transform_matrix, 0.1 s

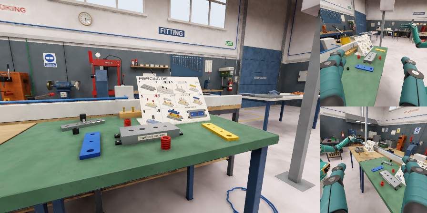R 403 -342 1274, 39 92 -7, 92 -37 14, 126, tips 0 -75 146, 12 74 147, -12 74 147. L 474 402 1200, 45 -89 -7, -89 -45 -1, 126, tips 0 75 145, 12 -74 147, -12 -74 147. Base. Head -12 10. Camera 198 -19 1077, 96 -20 -17, -21 -98 0
right matrix: -0.100 0.917 0.386 0.403 0.119 -0.375 0.920 -0.342 0.988 0.137 -0.071 1.274; gripper: 0.126; thumb: 0.000 -0.075 0.146; index: 0.012 0.074 0.147; middle: -0.012 0.074 0.147
left matrix: 0.023 -0.891 0.453 0.474 -0.066 -0.453 -0.889 0.402 0.998 -0.009 -0.069 1.200; gripper: 0.126; thumb: 0.000 0.075 0.145; index: 0.012 -0.074 0.147; middle: -0.012 -0.074 0.147
base: 0.000 0.000 0.000
head: -0.207 0.174

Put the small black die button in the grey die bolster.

right matrix: -0.100 0.917 0.387 0.403 0.118 -0.375 0.919 -0.343 0.988 0.137 -0.070 1.274
left matrix: 0.023 -0.891 0.452 0.474 -0.066 -0.453 -0.889 0.402 0.998 -0.009 -0.070 1.200
base: 0.002 -0.037 0.039
